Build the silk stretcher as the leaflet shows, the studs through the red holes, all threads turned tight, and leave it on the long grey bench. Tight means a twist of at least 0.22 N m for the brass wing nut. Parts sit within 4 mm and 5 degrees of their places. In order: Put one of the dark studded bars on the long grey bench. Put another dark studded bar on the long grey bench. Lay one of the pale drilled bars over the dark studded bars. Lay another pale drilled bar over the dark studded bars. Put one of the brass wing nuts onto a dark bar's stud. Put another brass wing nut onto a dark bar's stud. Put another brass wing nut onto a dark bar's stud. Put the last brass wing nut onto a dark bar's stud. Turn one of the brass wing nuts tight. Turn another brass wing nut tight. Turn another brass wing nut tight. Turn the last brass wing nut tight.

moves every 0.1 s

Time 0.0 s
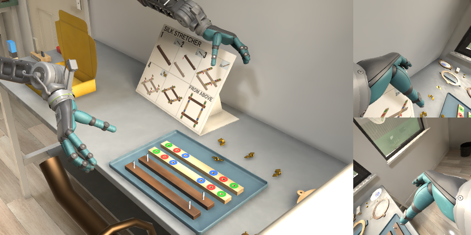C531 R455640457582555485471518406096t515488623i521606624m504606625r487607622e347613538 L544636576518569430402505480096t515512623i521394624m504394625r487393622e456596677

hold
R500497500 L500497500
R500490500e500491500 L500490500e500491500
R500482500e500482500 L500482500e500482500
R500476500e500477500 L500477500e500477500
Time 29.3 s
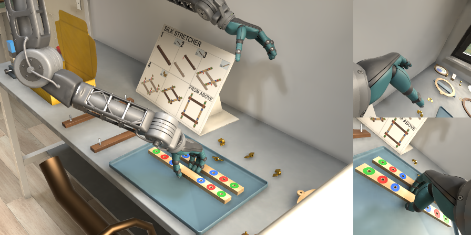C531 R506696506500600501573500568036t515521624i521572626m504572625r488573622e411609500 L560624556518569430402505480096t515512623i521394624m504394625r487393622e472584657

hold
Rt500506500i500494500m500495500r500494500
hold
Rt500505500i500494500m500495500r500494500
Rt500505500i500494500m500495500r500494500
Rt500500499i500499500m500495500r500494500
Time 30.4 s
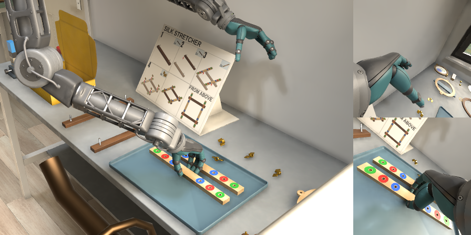C531 R506696506500600500573500568023t516527624i521565625m504565625r487565622e411609500 L560624556518569430402505480096t515512623i521394624m504394625r487393622e472584657

Rt501523493r501496499
hold
hold
R500490500
R500479500
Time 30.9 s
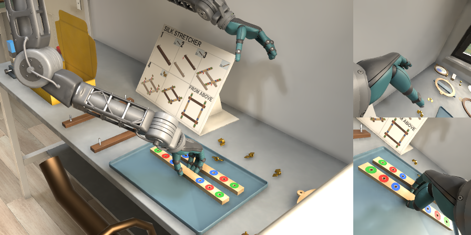C531 R506694506500600501573500568023t516528624i521565626m504565625r488564622e411609500 L561624557518569430402505480096t515512623i521394624m504394625r487393622e472584657

R499470502500500499500
R496469507501500499500
R490478521504500497500
R483490535506500494500
R476498549508500492500
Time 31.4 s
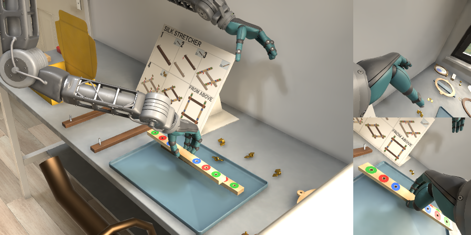C531 R502682514505600505573493568023t516528624i521565626m504565625r488564622e400609502 L561624556518569430402505480096t515512623i521394624m504394625r487393622e472584658

R473498557509500492500
R472498561508500493500
R473498561506500494500
R473498561504500496500e471495531
R473498562e474494534
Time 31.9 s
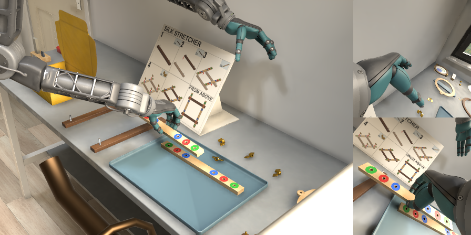C531 R488681546516597517571476566023t516528624i521565626m504565625r488564622e382608516 L560624556518569430402505480096t515512623i521394624m504394625r487393622e472583658

R473498563500500501500e478493537
R474498562498500503500t500522493e481491540
R474497562496500506500e485488547
R474497563494499508500e488484553
R475497562493499509500e492480557
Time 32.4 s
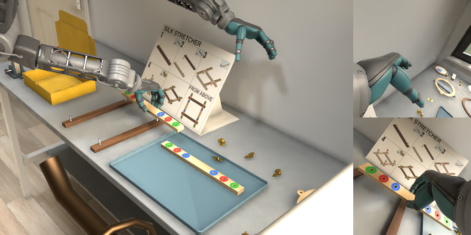C531 R474680580509599512573485567023t516528624i521565626m504565625r488564622e372603539 L560624556518569430402505480096t515512623i521394624m504394625r487393622e472583657

R477498558492500509500
R483503545493500507500
R488509529495499505500
R494512512
R498511504499500501500
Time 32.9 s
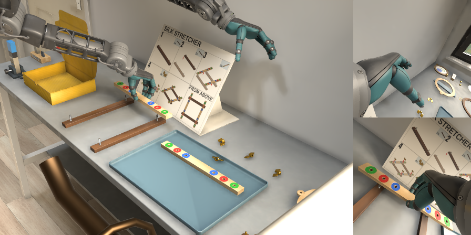C531 R466681599498600503573499568023t516528624i521565626m504565625r488564622e373595558 L561624556518569430402505480096t515512623i521394624m504394625r487393622e472583657

R500507499
R501503499
hold
R500500500
Rt499522493m500495498
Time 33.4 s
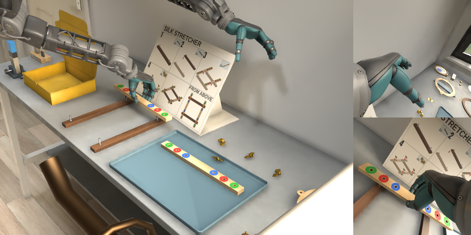C531 R466684600498600502573500568023t516528624i521565626m504565625r488564622e374596558 L560624557518569430402505480096t515512623i521394624m504394625r487393622e472583657

R499500501501500500500
R498500501502500501500
R499500500502499501500
R500500500
R500500500501500500500
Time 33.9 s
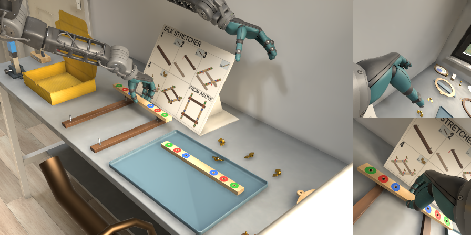C531 R465684600497600504572499569023t515528624i521565626m504565625r488564622e374597556 L561624556518569430402505480096t515512623i521394624m504394625r487393622e472583657

hold
hold
hold
hold
R501501499499501500500
R501503499
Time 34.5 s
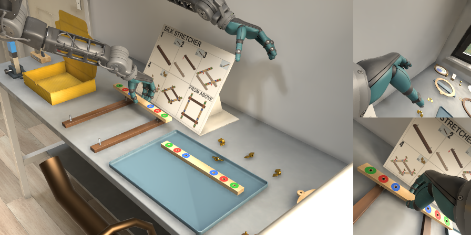C531 R465685600497600504573499568023t515528624i521565626m504565625r488564622e374597556 L560624556518569430402505480096t515512623i521394624m504394625r487393622e472583657

R500504500
R500504500
R500504500
hold
hold
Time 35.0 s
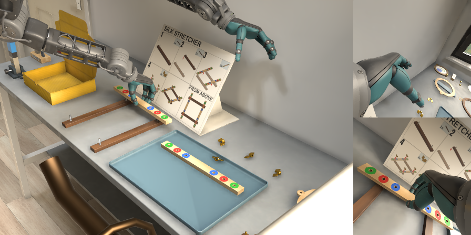C531 R465686600497600504573499568023t515528624i521565626m504565625r488564622e375597556 L560624556518569430402505480096t515512623i521394624m504394625r487393622e472583657

hold
R499500501501501501500
hold
R499499501501500501500
R499499501
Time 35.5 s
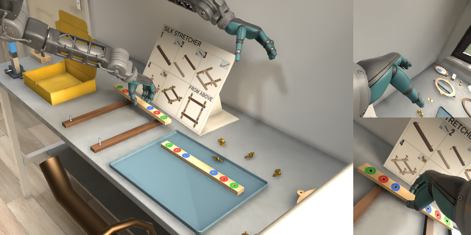C531 R465686600496600506574499567023t515528624i521565626m504565625r488564622e375597556 L560624556518569430402505480096t515512623i521394624m504394625r487393622e472583657

hold
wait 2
R500501500
R500502501499500500500
R500504501499500499500
R500504501499500499500
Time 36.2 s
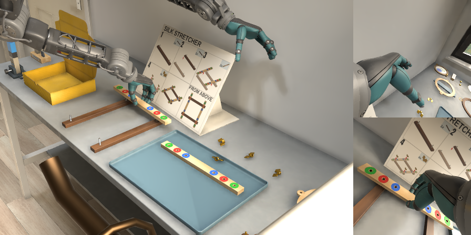C531 R465687601496600505574500568023t515528624i521565626m504565625r488564622e375597556 L560624556518569430402505480096t515512623i521394624m504394625r487393622e472583657

R499504499
hold
hold
hold
R500503500499500499500
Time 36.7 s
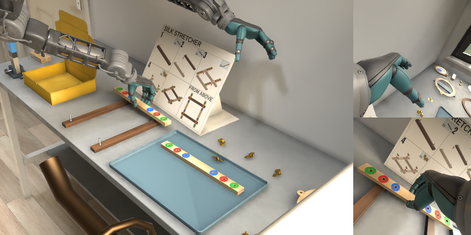C531 R464688600497600504574500568023t515527624i521565626m504565625r488564622e376597556 L560624556518569430402505480096t515512623i521394624m504394625r487393622e472583657

R500506500
R500506501499500499500
R500505501499500499500
R500505500499500499500
R500505500
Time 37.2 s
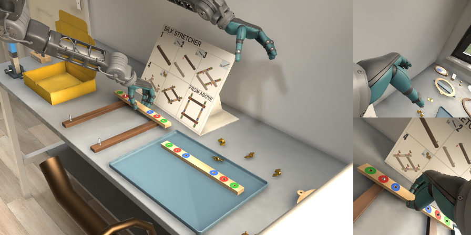C531 R464691601498600502574500568023t515527624i521565626m504565625r488564622e376598556 L560624557518569430402505480096t515512623i521394624m504394625r487393622e472583657

R500503500499500499500
R500502500
hold
hold
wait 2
Rt499511497i500492498m500498499r500498499
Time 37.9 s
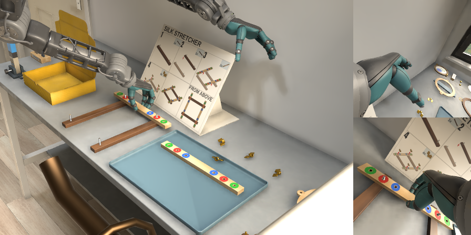C531 R464693600499600501574500568023t515527624i521565626m504565625r488564622e377598556 L560624556518569430402505480096t515512623i521394624m504394625r487393622e472583657

Rt499500500i500499500m500499500r500499500
Rt500498500i500502500m500502500r500502500
Rt500497500i500504500m500504500r500505500
Rt500497500i500504500m500504500
Rm500502500
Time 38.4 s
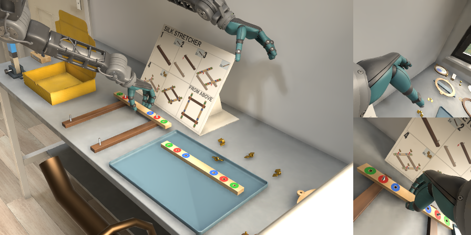C531 R464692600499600501574500568030t515524624i521569626m504569625r488569622e377598556 L560624556518569430402505480096t515512623i521394624m504394625r487393622e472583657

Rt500499500i500502500m500501500r500503500
Rr500502500
R500495500t500499500i500502500m500503501r500503500
R501487499m500503500
R505483492m500502500
R512486481e499502496
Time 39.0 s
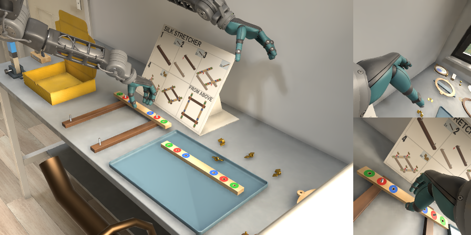C531 R465688599499600502574500568035t515522624i521572626m504572625r488573622e375597556 L560624557518569430402505480096t515512623i521394624m504394625r487393622e472583657

R521492465e506509488
R529496452e514516478
R534498444e519521468
R535498442e523523457
R535498442e525520456
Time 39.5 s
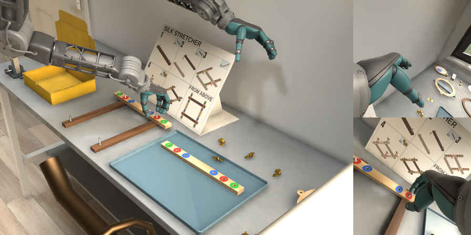C531 R480686575499600501574500568036t515522624i521572626m504572625r488573622e382605543 L560624557518569430402505480096t515512623i521394624m504394625r487393622e472584657

R535498442499500500500e527517452
R535498443e529513454
R534498442e530508461
R535498442e531505463
R535498443e533502456
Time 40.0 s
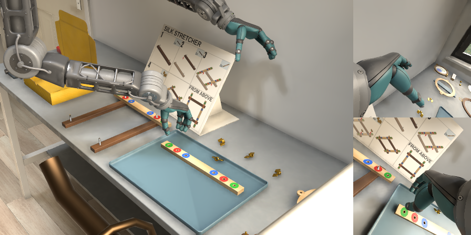C531 R498685544499600501573500568036t515522624i521572626m504572625r488573622e398611520 L560624557518569430402505480096t515512623i521394624m504394625r487393622e472584657

R535498442
R534498443
R530501452500500499500
R522505464
R513508478
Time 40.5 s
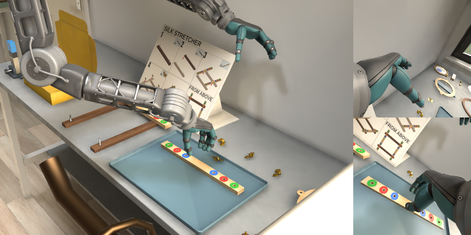C531 R514685518500600500573500568036t515522624i521572626m504572625r488573622e415609504 L561624556518569430402505480096t515512623i521394624m504394625r487393622e472584657

R505510491
R501509498
R499505501
hold
hold
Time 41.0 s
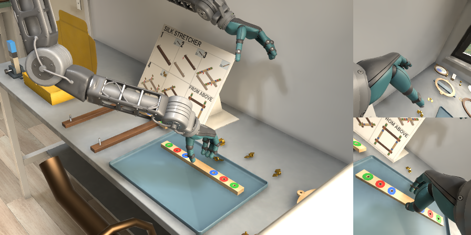C531 R516688514500600500573500568036t515522624i521572626m504572625r488573622e417609503 L560624556518569430402505480096t515512623i521394624m504394625r487393622e472584658

hold
R500504500
R500509501
R501512501
R501513501499500500500
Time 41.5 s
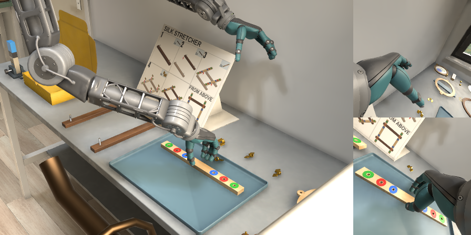C531 R516692515500600500573500568036t515522624i521572626m504572625r488573622e419609504 L560624557518569430402505480096t515512623i521394624m504394625r487393622e472584658

R500512500
R500510500
hold
R500502500
hold
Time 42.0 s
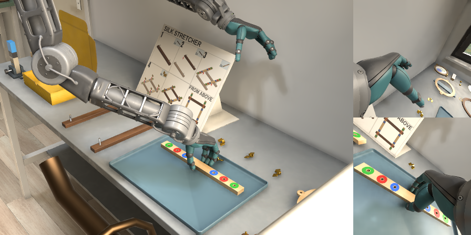C531 R516696515500600499573501568036t515522624i521572626m504572625r488573622e421609504 L560624556518569430402505480096t515512623i521394624m504394625r487393622e472584658

Rt500506500i500493500m500495500r500494500
hold
Rt500505500i500493500m500495500r500494500
Rt501500500i500498499m500495500r500494500
Rm500495500r500494500
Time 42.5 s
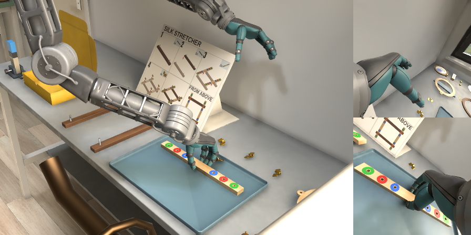C531 R516696515500600499573501568026t515525625i521566626m504566625r488565622e421609504 L560624557518569430402505480096t515512623i521394624m504394625r487393622e472584658

Rm500495500r500499499
Rt500511498i500494499m500499499r500498499
Rt501520495i500490498m500498499r500498499
Rt502526492i500487497m500496498r500497499
Ri499487496m501495498
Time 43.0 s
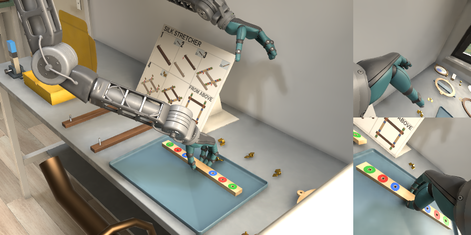C531 R516696515500600499573501568023t516527624i521564626m504565625r487564622e421609504 L560624556518569430402505480096t515512623i521394624m504394625r487393622e472584658

Rt501524492i499485495m501494497r501496499
hold
hold
R500491500
R500481500
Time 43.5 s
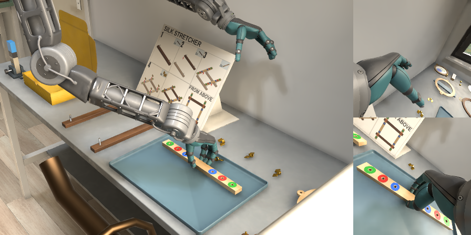C531 R516693515500600499573501568023t516527624i521564625m504564625r488564622e420609504 L560624557518569430402505480096t515512623i521394624m504394625r487393622e472584658

R499472500
R495468502501500499500
R483476507503500497500
R470489514505500495500
R455497520507500494500
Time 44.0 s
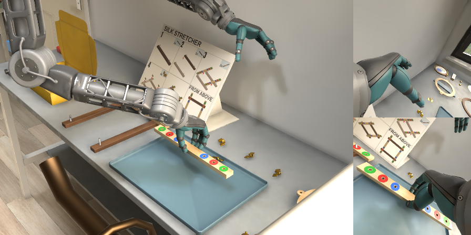C531 R507682519505600504573493568023t516527624i521564626m504564625r488564622e407610503 L560624556518569430402505480096t515512623i521394624m504394625r487393622e472584658

R446498524508500492500
R441499526508499492500e437493512
R442499526507500494500
R443498527505500496500
R442498526504500497500
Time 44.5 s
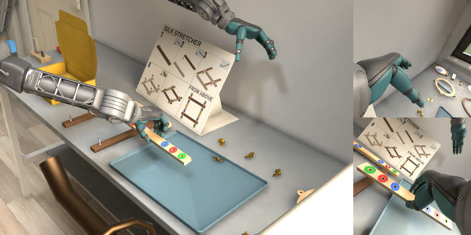C531 R480681532516598515572478566023t516527624i521564625m504564625r488564622e375605509 L561624557518569430402505480096t515512623i521394624m504394625r487393622e472584658

R442498527
R443498528500500501500
R444498528498500503500e460474510
R444498528497500505500e463472513
R444498528495500506500e465471515
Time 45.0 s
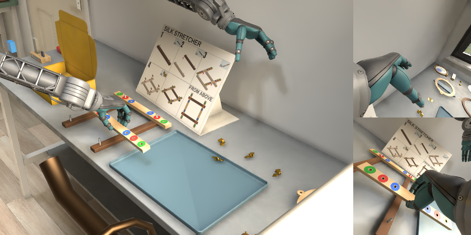C531 R446680548512598514573482566023t516527624i521564625m504564625r488564622e351592513 L560624557518569430402505480096t515512623i521394624m504394625r487393622e472583658

R444498529494499507500e468470519
R447498528493499508500e472470524
R451499525493500508500e477472527
R464505518494500507500t500524493m500495499
R477510512496500505500
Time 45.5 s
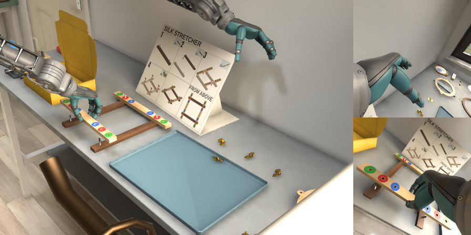C531 R422680560500600503573498568023t516527624i521564626m504564625r488564622e338577525 L560624557518569430402505480096t515512623i521394624m504394625r487393622e472584658

R490512505
R497511502
R500506500
R501502500
hold
hold
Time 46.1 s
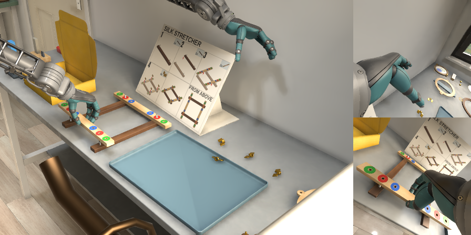C531 R420684561498600502573500568023t515527625i521564626m504565625r488564622e339578526 L560624556518569430402505480096t515512623i521394624m504394625r487393622e472584658

R499500500501500501500
R498500500502499501500
R498500499
R499500499501500500500
hold
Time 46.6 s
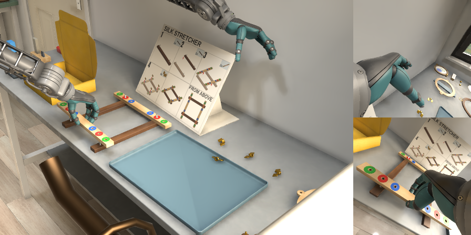C531 R419684561497600504573499568023t515527625i521564626m504565625r488564622e339579524 L560624556518569430402505480096t515512623i521394624m504394625r487393622e472584658

hold
R500501500500500501500
R500501500499500501500
R501502500
R501504500
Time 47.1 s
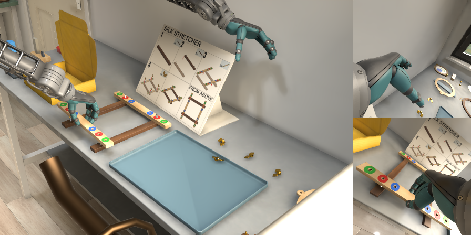C531 R419685561496600503573500568023t515527625i521564626m504565625r488564622e339579525 L560624557518569430402505480096t515512623i521394624m504394625r487393622e472584658

R501505499
R500504500
hold
Rt499523492i500484495
hold
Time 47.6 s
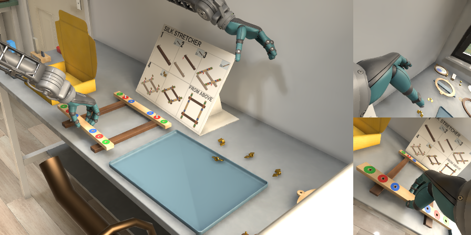C531 R419687561497600503573500568023t515527625i521564626m504565625r488564622e340580525 L560624557518569430402505480096t515512623i521394624m504394625r487393622e472584658

hold
R500500500
hold
R500502501500500499500
R500503501
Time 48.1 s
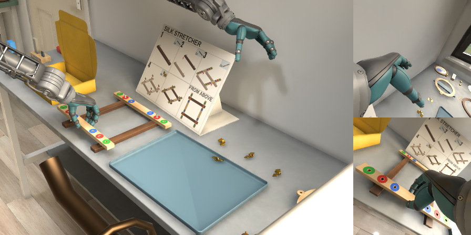C531 R419687561497600503573500568023t515526625i522564626m504564625r488564622e340580525 L560624556518569430402505480096t515512623i521394624m504394625r487393622e472584658

R500504500
hold
R500502500499500499500
R500501500
hold
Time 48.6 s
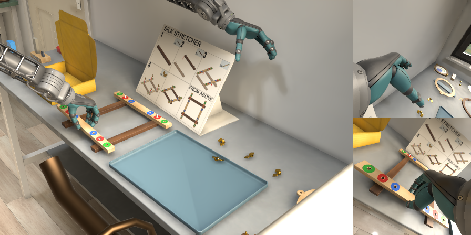C531 R419688561498600502573500568023t515526625i522564626m504564626r488564622e340580525 L560624556518569430402505480096t515512623i521394624m504394625r487393622e472584658

hold
R501498500499501500500
R501496500499501499500
R500496501499501499500t501524493i499485495
R499497500499501499500
hold
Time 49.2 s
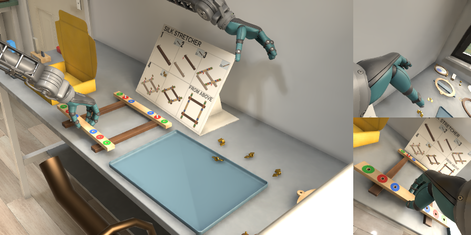C531 R419687561499600501574500567023t515526625i522564626m504564626r488564622e339579526 L560624556518569430402505480096t515512623i521394624m504394625r487393622e472584658

hold
hold
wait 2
R501500501500500499500
R501501501
R500502501500500499500
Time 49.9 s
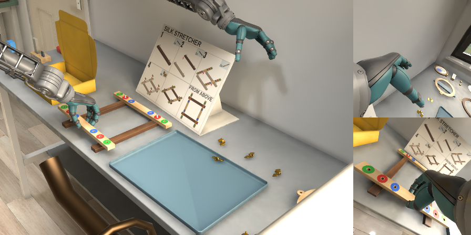C531 R420687561501600501575499566023t515526625i522564626m504564626r488564622e339579526 L560624556518569430402505480096t515512623i521394624m504394625r487393622e472584658

R499502500499500499500
R499503500499500499500
R500502500499500499500
hold
Rt502524493
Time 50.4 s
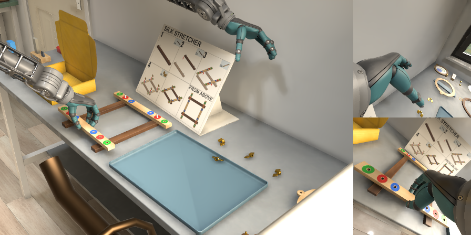C531 R420688561502600499575499566023t515526625i522564626m504564626r488564622e339579526 L560624557518569430402505480096t515512623i521394624m504394625r487393622e472584658

hold
R500500500
R500503500
R500506500
R500506500499500499500
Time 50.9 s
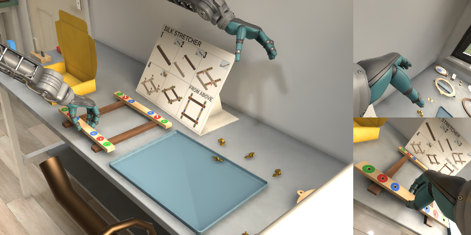C531 R420690561502600499575499566023t515526625i522564626m504564626r488564622e340580526 L561624556518569430402505480096t515512623i521394624m504394625r487393622e472584658

R499506501
R499505501499500500500
R500504500499501500500
R500504500
hold
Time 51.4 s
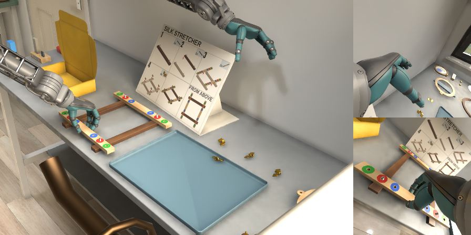C531 R419692562503600498575500566023t515526625i522564626m504564626r488564622e341581527 L560624557518569430402505480096t515512623i521394624m504394625r487393622e472584658

hold
R500500500
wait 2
Rt502518495i499488496m500496498r500497499
Rt500506499i499496499m500499500r500499500
Rt500499500i500501500m500501500r500501500
Rt500497500i500503500m500503500r500503500
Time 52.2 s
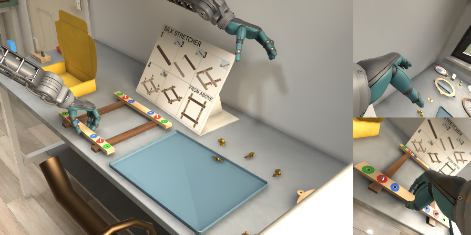C531 R419693561503600498575499566026t515524625i522565626m504565626r488565622e341581527 L560624556518569430402505480096t515512623i521394624m504394625r487393622e472584658

Rt500496500i501505500m500505500r500505500
Ri500506500m500505500r500506500
Rt500500499i499504500
hold
R500499500t500497500i499504500m500504500r500504500 L499500500
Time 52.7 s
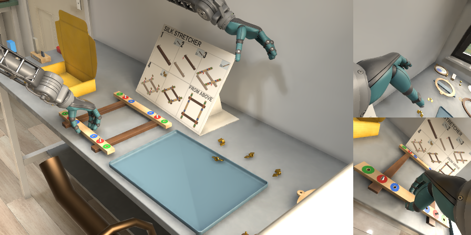C531 R419692561503600498575499566034t515522624i521571626m504571626r488571622e341581527 L560624556518569430402505480096t515512623i521394624m504394625r487393622e472584658

R500492500t500497500 L496502498503501499500e502499501
R500483499 L492504496507503497500e504499502
R503474494500503500500 L484506492514506493500e505501501
R507470486500506500500e488482510 L477508489519509489500e502502499
R513475471500513500500 L472509487520512486500e498502498
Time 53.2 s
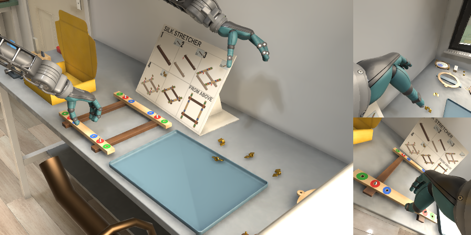C531 R422681557503600498579499561040t515519624i521575626m504574626r488574622e337575529 L553627553521580445402521493096t515512623i521394624m504394625r487393622e474584658

R519483459501519501500t500495500i500505500m500505500r500505500 L470509487520514484500e494500498
R524487450501522501500t500483500i500517500m500517500r500517500 L469507488520516483500
R526487447501524501500t500472499i500527499m500525500r500523501 L469505489519518483500
R525488449501524500500t500475499m500524500r500524500 L468505490518520483500
R523489454501521500500t500484498i500511499m500516499r500515499e512509523 L467503490517521483500
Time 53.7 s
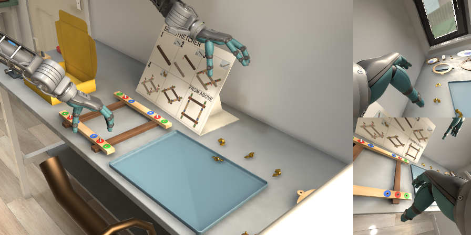C531 R434674531500600499597500524096t515491624i521602625m504602626r488602623e338575536 L536631548535587466418546534096t515512623i521394624m504394625r487393622e472582658

R517492465500516500500i500506499r500508499e512508520 L466501490516523484500
R511495478500510500500e509506513 L466500491516523485500
R505498490500505500500e504503506 L464498491517523486500
L463496491518523487500
L464494492519522487500
